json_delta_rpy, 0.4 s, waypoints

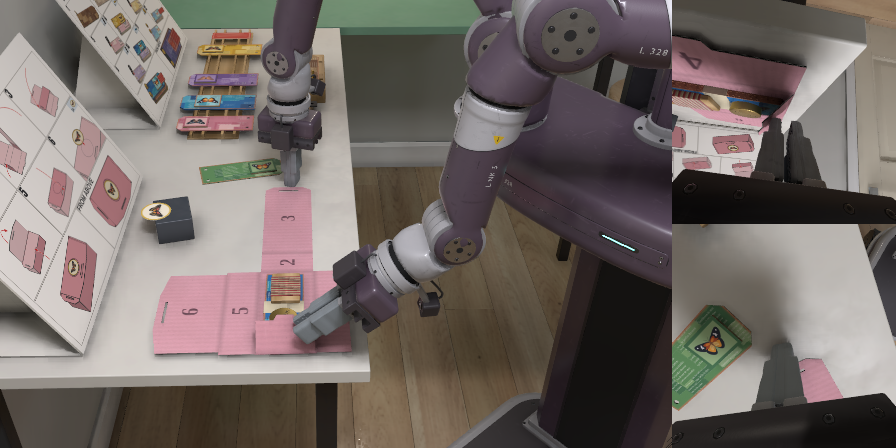R 207 -490 12, -1 0 -100, -53 85 1, 0. L 438 -161 47, 62 -46 -64, 62 78 3, 9. Base. Camera 874 397 726, -53 -61 -59, -76 65 1

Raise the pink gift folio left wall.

{"right": {"position": {"x": 0.1, "y": 1.3, "z": -1.1}, "rotation": {"roll": 0.4, "pitch": 0.0, "yaw": 0.1}}, "left": {"position": {"x": 3.3, "y": 9.6, "z": 12.0}, "rotation": {"roll": -1.3, "pitch": 1.2, "yaw": 0.0}, "grip": 0.55}}
